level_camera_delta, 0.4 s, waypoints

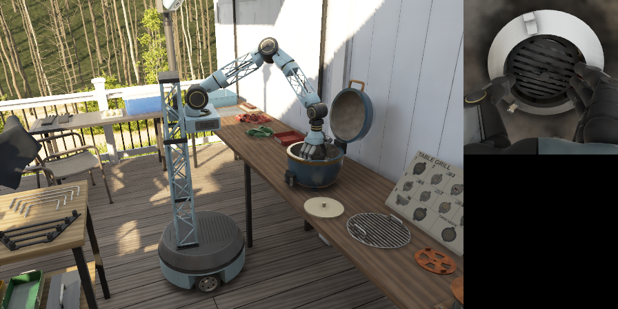R 429 761 1694, 1 100 -2, -82 -1 -58, 110, tips 0 -62 175, 30 71 178, 0 71 178, -30 71 178. Base. Camera 894, -2 38 92, 100 5 0

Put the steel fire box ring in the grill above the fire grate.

R499505501501500500497t500496501i500493500m500493500r500494499 B500500500
